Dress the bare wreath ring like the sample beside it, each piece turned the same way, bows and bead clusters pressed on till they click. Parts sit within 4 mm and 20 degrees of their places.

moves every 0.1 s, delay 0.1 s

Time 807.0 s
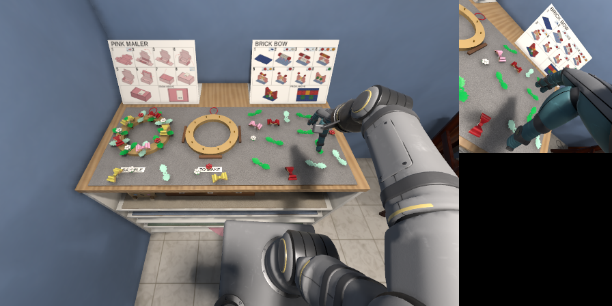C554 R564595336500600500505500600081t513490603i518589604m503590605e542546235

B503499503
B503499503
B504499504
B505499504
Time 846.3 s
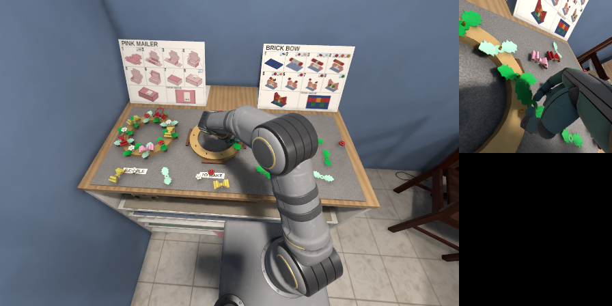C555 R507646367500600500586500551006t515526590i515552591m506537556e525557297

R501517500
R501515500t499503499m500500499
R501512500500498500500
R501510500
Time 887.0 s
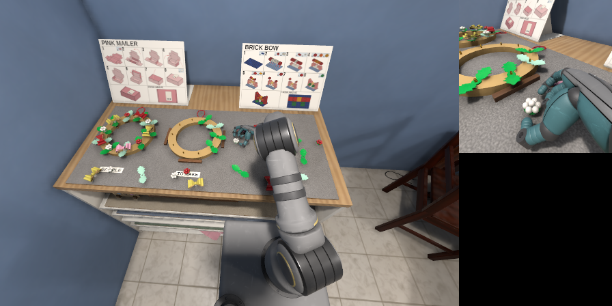C555 R509655379437571468454500589029t513511591i513568591m505536562e529576315

R521468510
R516474508
R509484504
hold
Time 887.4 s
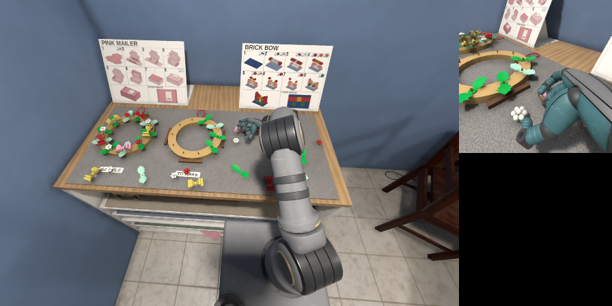C555 R515646382437571468454500589029t513511591i513568591m505536562e531573314

hold
R501499500
R501499500
hold
R500499500500501500500t500503500i500497500
R499499499501509497500t501505500i501495501
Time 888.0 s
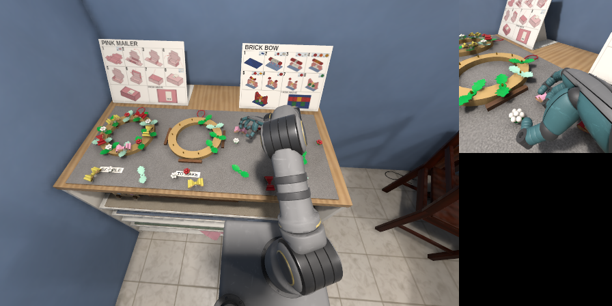C555 R516644382437571468454500589029t513511591i513568591m505536562e532573314

R498499498503518494500t501505500
R496498496503528490500t501504500i501496500e478466467
R495498494503535487500t500500499i500498499e475462458
R494498493502539486500t500501500i500497499m500500498e475463452
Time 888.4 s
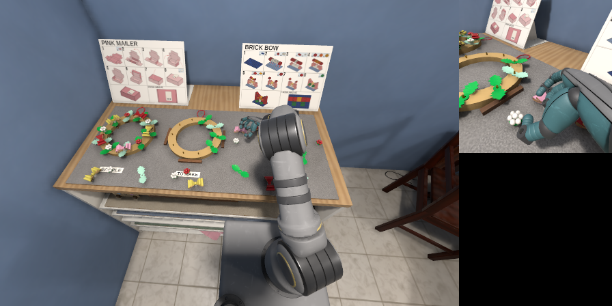C555 R515644382437574479468500595021t514516591i514563592m505536562e529567309

R494499493501541485500t500501500i499500500m500500501
R494499493498542485500t500499500i500498500m500501500
R494499493496542485500t500501500i500501500m500500501
R494500494495539486500i500501500
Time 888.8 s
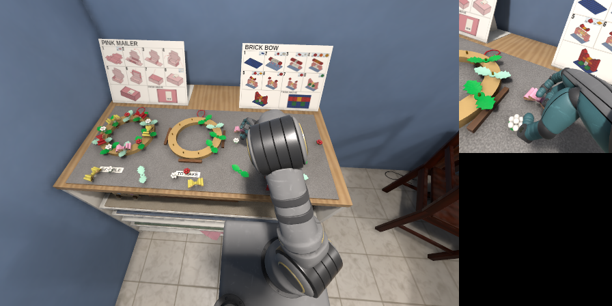C555 R513644381446584506511500599020t514517591i514561591m505536562e521556295

R494500496495536487500t500501500
R494498498495535488500e516492498
R494496499494537488500e510499506
R493498497491539489500
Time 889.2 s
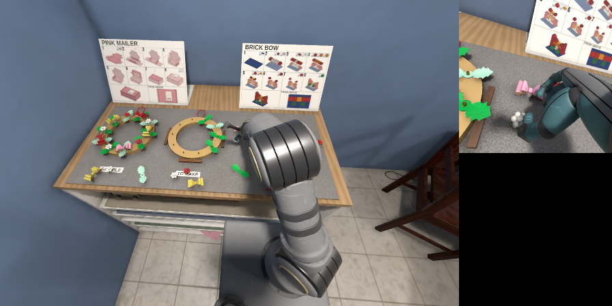C555 R512645381464591520550501586019t514517590i514562591m505536562e523552288

R492501496489541490500
R493504496488539491500
R494506497488535493500
R496506497490528495500
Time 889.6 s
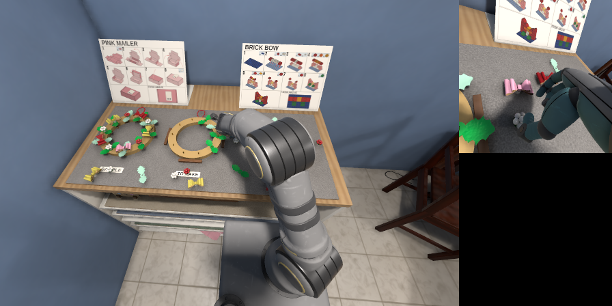C555 R510644380482596523579500562019t514517590i514562591m505536562e520555292

hold
hold
R501500499499503499500
hold
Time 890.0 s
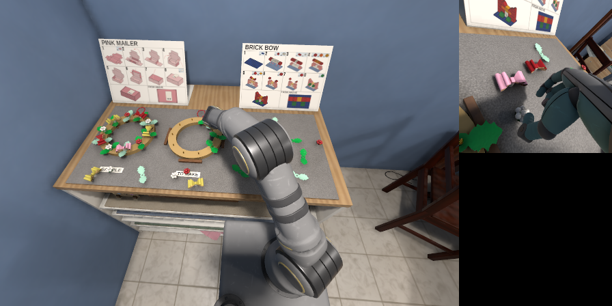C555 R509646379493598517593500536019t514517590i514562591m505536562e516561297

hold
hold
R501510501
R501519501
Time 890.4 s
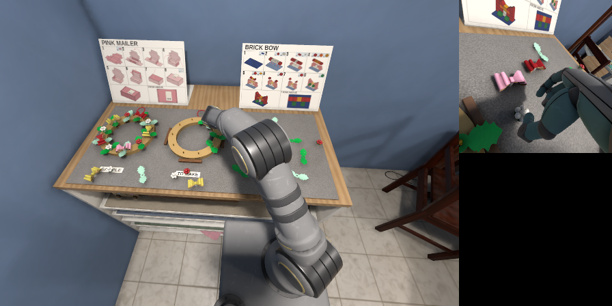C555 R509646379494598517594500535019t514517590i514562591m505536562e516561297

R501524501
R501523501
R501518500
R501514500t500503500i500498500
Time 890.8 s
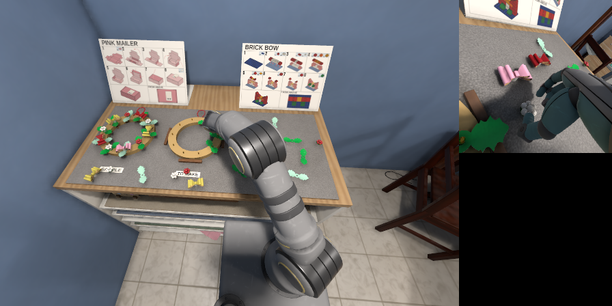C555 R509652379494598517594500535019t514517590i514562591m505536562e514564299

R501509500t501505500i501495500
hold
Ri500495500
Rt500499500i500499500
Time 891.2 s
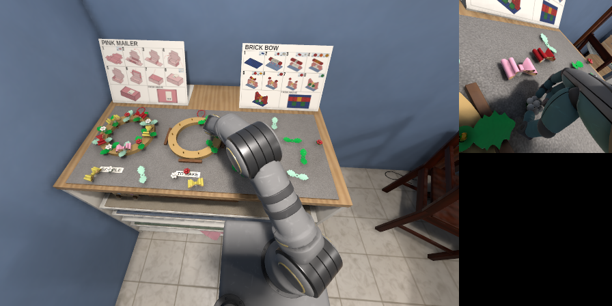C555 R509656379494598517594500535015t514520591i514559591m505536562e513566300

Rt499499499i500498499m500500499
R501498500t499500499m500500497
R500488501t500502499i500497499
R497476503499498500500i500498500m500500497
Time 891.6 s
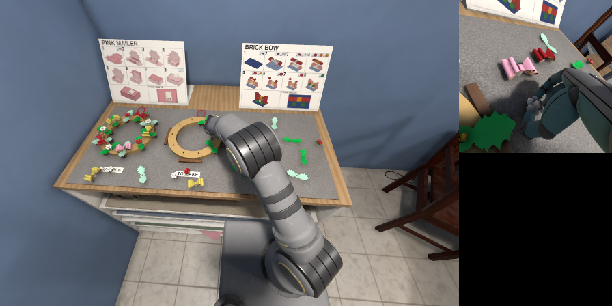C555 R509656379494598517594500535014t514520590i514557591m505536561e513566300

R484464513500495500500t500503500i500498500m500500497
R470460524500492500500i500497500
R455469536500489500500m500500498
R447481543500488500500t501503499i501496499
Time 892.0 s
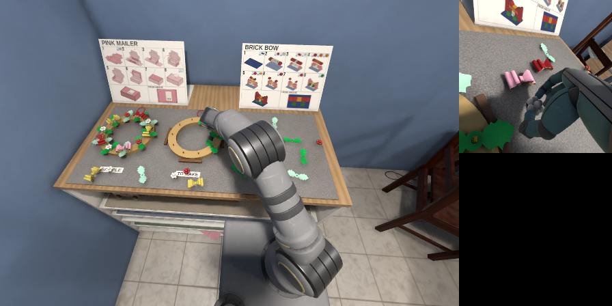C555 R505647383494598516592500539013t514521590i514557591m505537557e514565300

R448492542500488501500t501504499m500501498
R456497536500490501500i501495498
R471499523500493501500
Rm500500499
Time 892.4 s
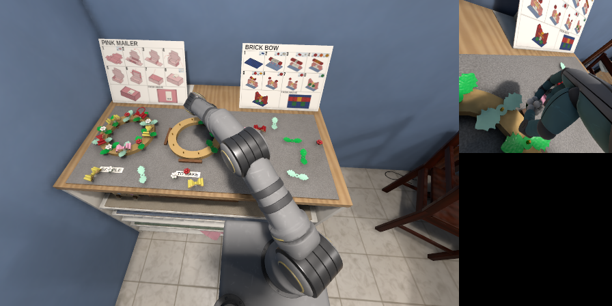C555 R489643395492599515587500550013t514522590i515556592m505537555e510578307

hold
hold
hold
hold
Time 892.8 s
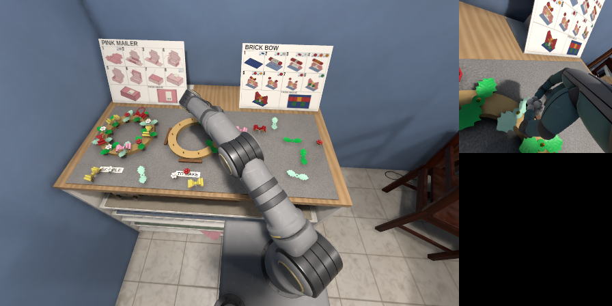C555 R485643398491599514585500553012t514522591i515556591m505537554e509583309

R499507504500499500500
R498514506
R498518506
R499517504500499500500
R500513502
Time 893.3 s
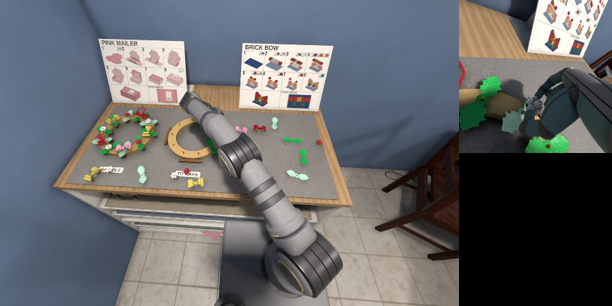C555 R484646399491599514584500553012t514522591i515556591m505537554e508587310

R501510501
R501508500
R501506500
hold
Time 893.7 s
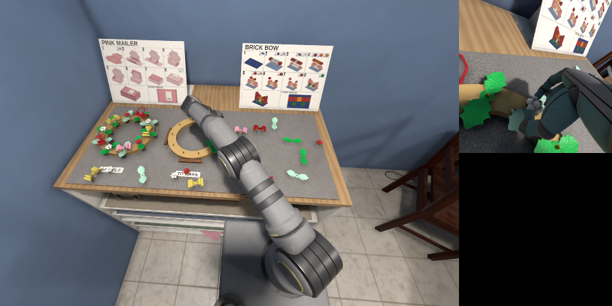C555 R484650400491599514584500554012t514522591i515556591m505537554e508589311

hold
hold
R501502500t500505498i501495498
R501503500t500509497i501491497
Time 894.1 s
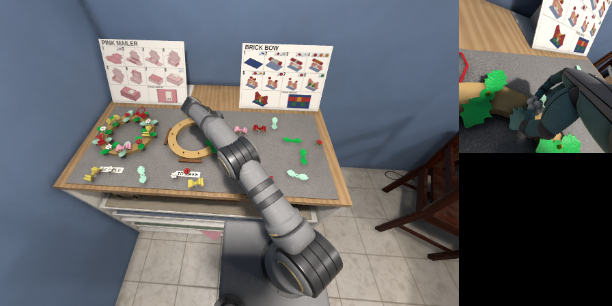C555 R484651400491599514584500554012t514522591i515556591m505537554e508589311

R501505500t501512496i502488495
R501506500m500500499
R501506500i502488495
R500506500
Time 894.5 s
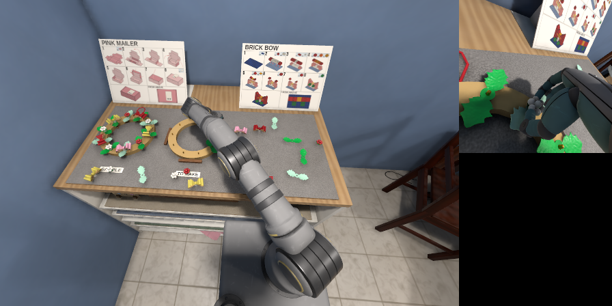C555 R484651400491599514584500554011t514523590i515555591m505537554e508589311

Rm500501499
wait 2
R501501500
R501497500t501508498i501491497
Rt500503499i500497499
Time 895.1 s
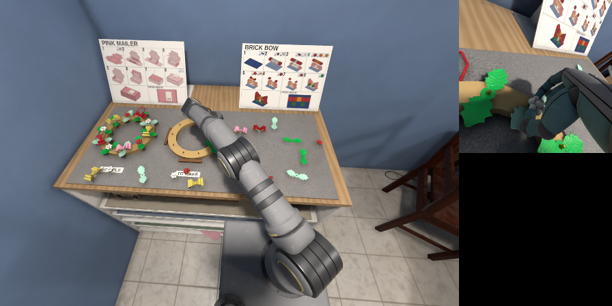C554 R484652400491598515584500554011t514523590i515555591m505538553e508590312

R501497500t500499500i500500499
Ri500501499
Rt500498500i500501500
Rt500497500i500501500
Rt500495499i500503500
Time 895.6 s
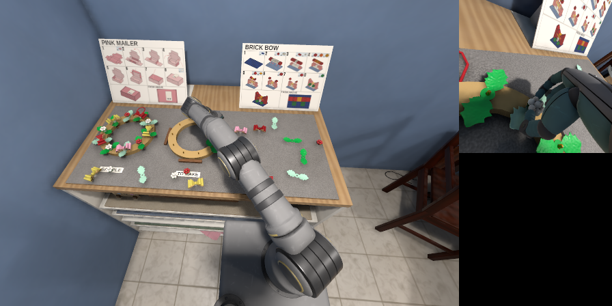C555 R484651400491599514584500554014t514521590i514557591m505538553e508589311

hold
Rt500498500i500503500m500499502
Rm500499505
Rm500498506
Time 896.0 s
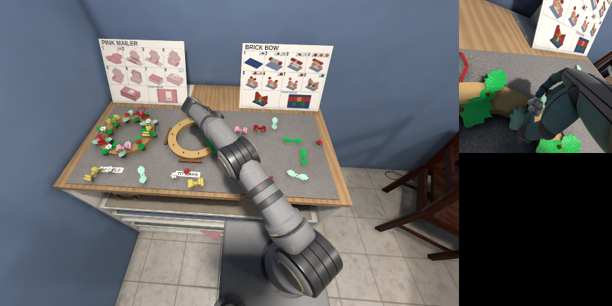C555 R484651400491599514584500554020t514517590i514560591m505538553e508589311

Rm500499506
R501497500m500500505
R501488500i499501500
R502478497t500503500i500498500
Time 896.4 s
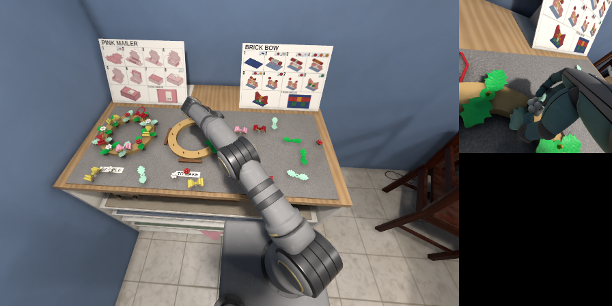C555 R484651400491599514584500554019t514517590i514561591m505536560e508589311

R508477485499498500500t500505500i500495500m500500501
R515483470498496499500
R523490454497493498500t501503500i501496500
R529495442496492497500i500498500
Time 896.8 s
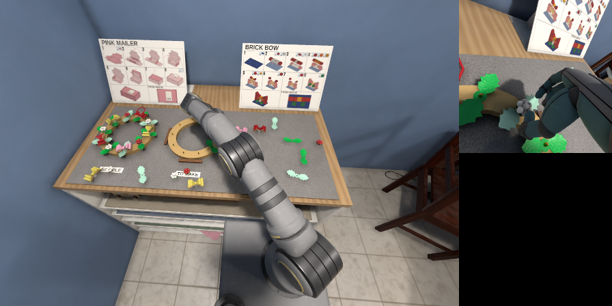C555 R486645397491599513583500555014t514521590i514558591m505537562e509580308

R534498434495491496500t500502500e523439458
R535500429494490496500t500499500i500498500
R535501428494490496500t500503499i501494499m500500498
R535501428495490496500t500500499i500499500m499500500
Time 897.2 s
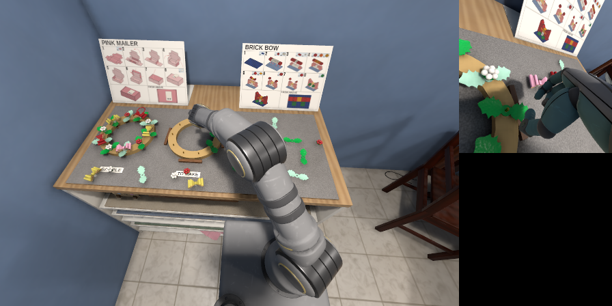C555 R495644378493599509578500563011t514523590i514556591m505537562e515560295

R535501429495490496500t501505498i501496498m500500499
R535501429495490495500t500500501i499503501m500500501
R532505436495491495500
R527512448496493496500i499503501
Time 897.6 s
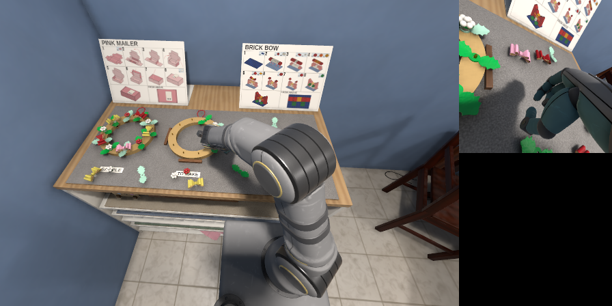C555 R506644355496600504570500572006t515525589i515552590m505536561e525548281

R519515465497495497500
R511512481
R505506492
hold
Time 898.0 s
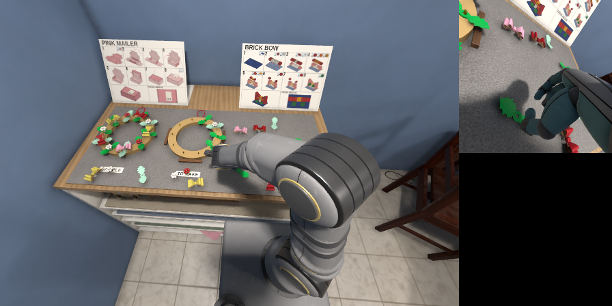C554 R513647341500600501565500576009t514524590i514555591m505537562e530545274

hold
hold
R501512500
R501523500
R501529500500499500500
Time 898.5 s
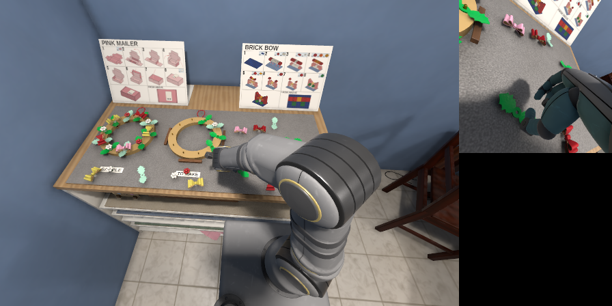C555 R513648341500600500565500576009t514524591i514555591m505537562e530545275

R501526501
R501519500
R500514500
hold
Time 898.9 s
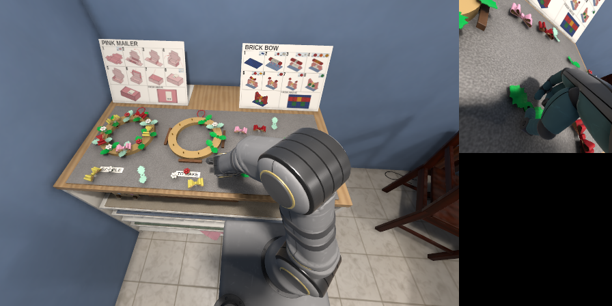C555 R513657341500600500564500577009t514524591i514555591m505537562e525548279

hold
R501501501
Rt500503500i500498500
Rt500505500i500496500
hold
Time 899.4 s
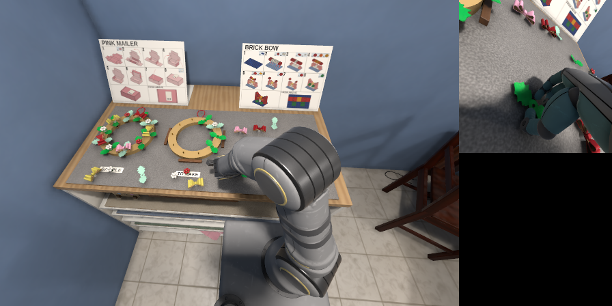C554 R513659341500600500564500577009t514524591i515555591m505537562e523548280

Ri500496500
Rt500498500i500499500
Rt500500499i500497499m500500498
Rt500501498m500500497
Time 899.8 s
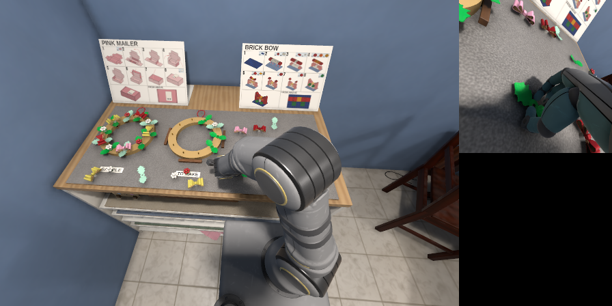C555 R513659341500600500564500577006t514527591i515553592m505536562e523548280

hold
Rt501502499m500500497
Ri501497499
Rm500500497
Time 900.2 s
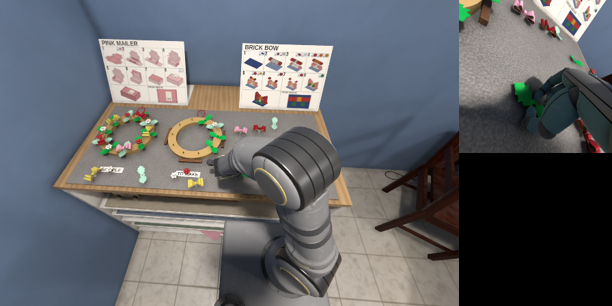C555 R513659341500600500564500577006t514526590i515552591m505537559e523548280

hold
Ri500497499
R499493501500499500500
R497481501500496500500
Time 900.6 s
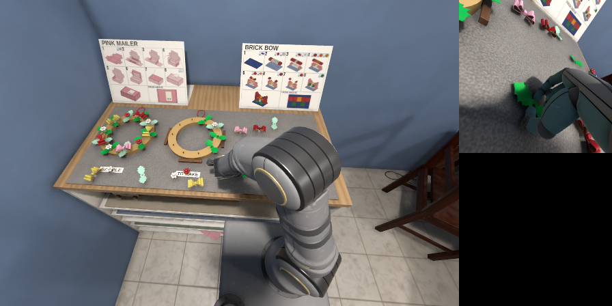C555 R513659341500600500564500577006t515526590i515552591m505537556e523548280

R489471504500489500500
R477466508499480500500
R463469513500471500500
R452476517500464500500
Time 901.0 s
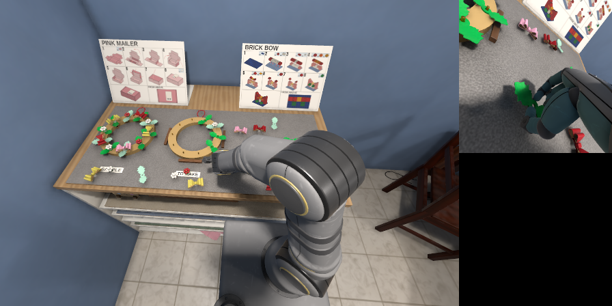C554 R508651342500600500553500585006t515526590i515552591m505537556e527546277

R446485519500460501500
R444492521500459500500
R442497521500458500500
R442499521500458501500
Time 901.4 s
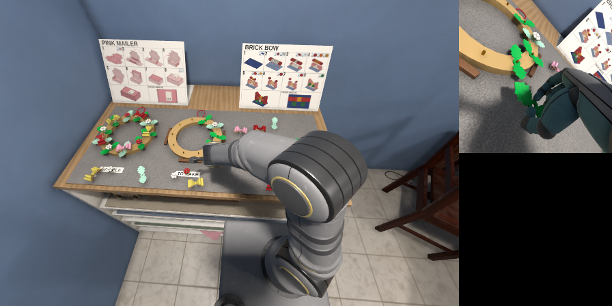C555 R492646348501600500513500599006t515526590i515552591m505537556e528546276

R442500520500458501500
R442500520500458501500
R443500520500458501500
R443500520500458501500
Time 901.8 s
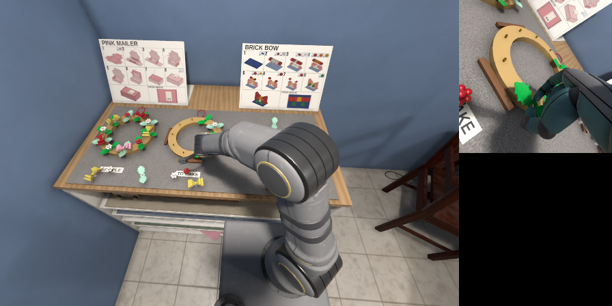C555 R473646354501600500468501595006t515526590i515552591m505537556e524549283

R447499520500461501500
R453498518500465502500
R465498514500474502500
R480498509500484502500
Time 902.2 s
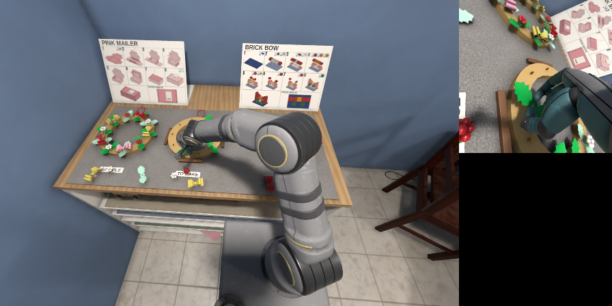C555 R456646359502600500432501573006t515526590i515552591m505537556e527557298

hold
R498499501
hold
hold
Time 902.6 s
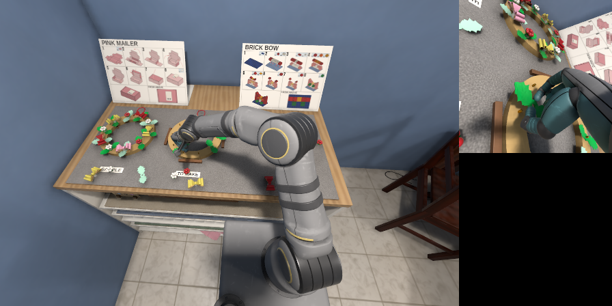C555 R452646361501600500425500566006t515526590i515552591m505537556e529562304

R501507500500499500500
R501514500500498500500
R501517500
R501515500
R501511500
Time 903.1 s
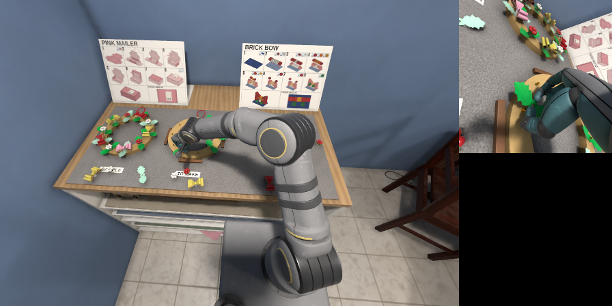C555 R452649361501600500424500565006t515526590i515552591m505537556e528563305

R501510500
R501509500
R501508500t499503499
hold
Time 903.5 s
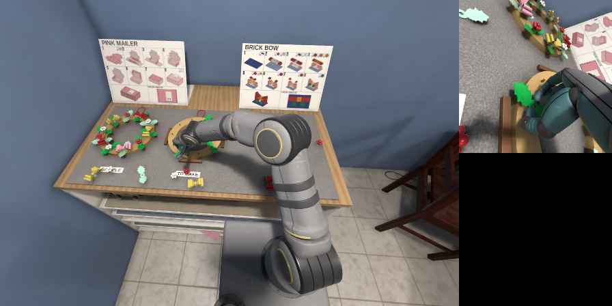C555 R452652361501600500424500565006t515526590i515551591m505537556e527564306

Rt499502500
hold
Rm500500501
hold
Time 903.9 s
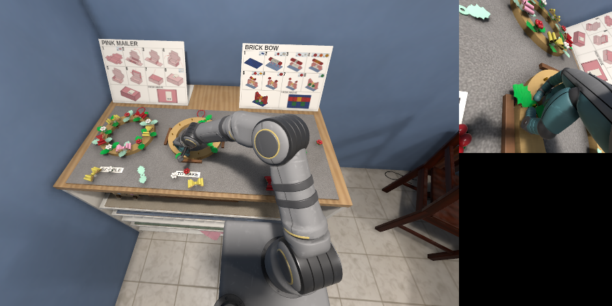C555 R452654361501600500424500565006t514526590i515551591m505537556e527565306

hold
Rt500501500i500499500
Rt501500500i500500501m500500499
Rt500499500i500501500
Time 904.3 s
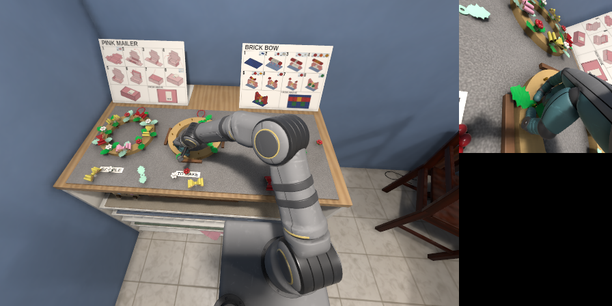C555 R452654361501600500424500565006t514526591i515551591m505536557e527565306

Rt500498500i500502500
Rt500497500i500503500
Rt500499500m500500502
Ri499502500m500500504
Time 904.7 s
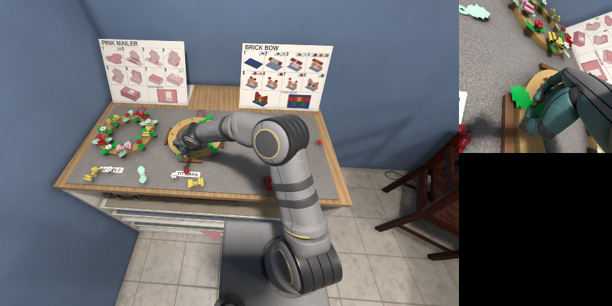C555 R452654361501600500424500565007t514524591i515552591m505536556e527565306

Rm500500505
Rm500500504
R501499500i500501500
R502493499500498500500
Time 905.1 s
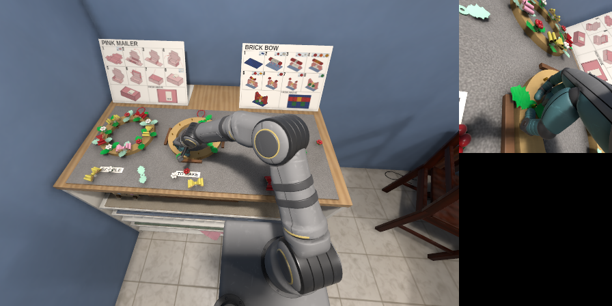C555 R452654361501600500424500565009t514524591i514555591m505536561e527565306

R503484496500495500500m500500501
R508480490500488500500
R514484482499479500500
R520490474499470500500
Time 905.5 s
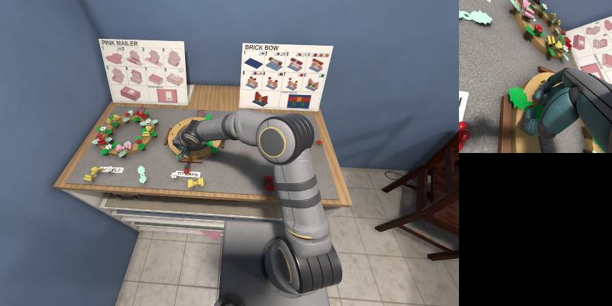C555 R453651360501600501421500561010t514524591i515556592m505536562e530564306

R524495468499463500500
R526496465500459501500
R527497463500457501500e560535519
R527497463499456502500e553539516
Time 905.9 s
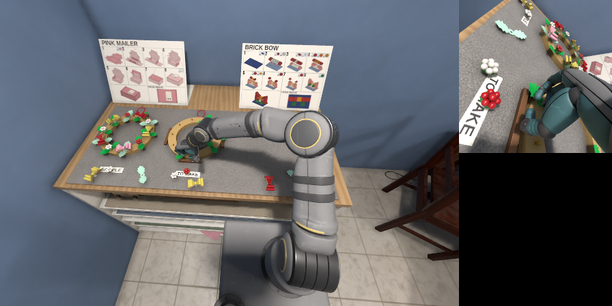C555 R460649351502600500405502530010t514524591i515556592m505536562e546567311

R527497463499456501500e544539513
R526497465499458501500
R523498468499462501500
R518499475499471501500
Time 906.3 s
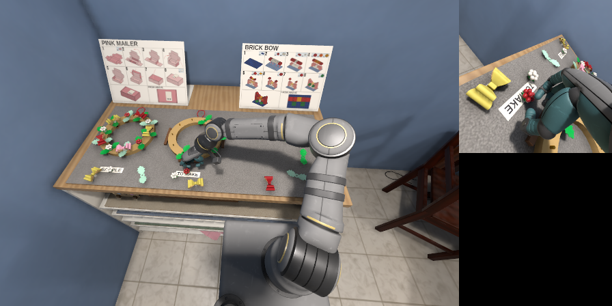C555 R468648339501600501401501484010t514524591i515556592m505536562e561578315

R511500484499482500500
hold
hold
hold
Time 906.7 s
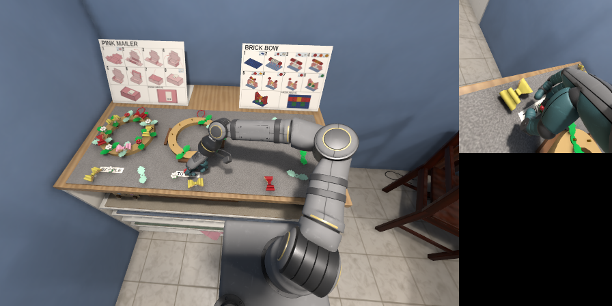C555 R472648333500600500409500459010t514524591i515556592m505536562e565583316

hold
hold
B500502500
B500504500
B500506500
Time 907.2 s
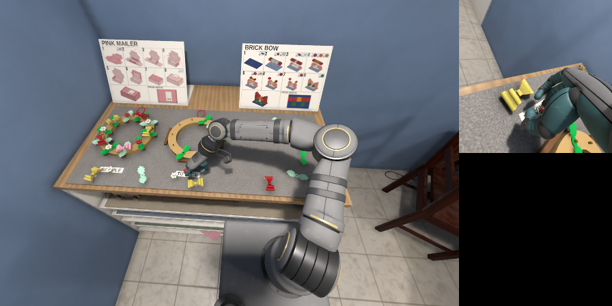C555 R472648333500600500409500459010t514524591i515556592m505536562e565583317

B500508500
B500510500
B500510500
B500508500
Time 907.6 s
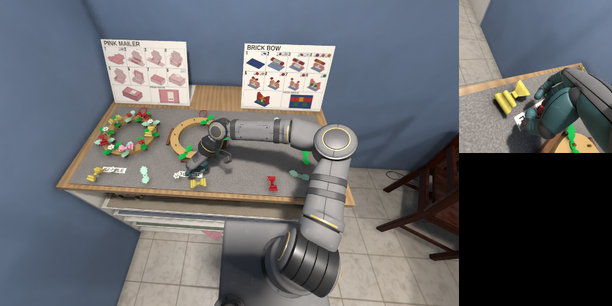C555 R472648333500600500409500459010t514524591i515556592m505536562e565583317

B500506500
B500504500
hold
hold
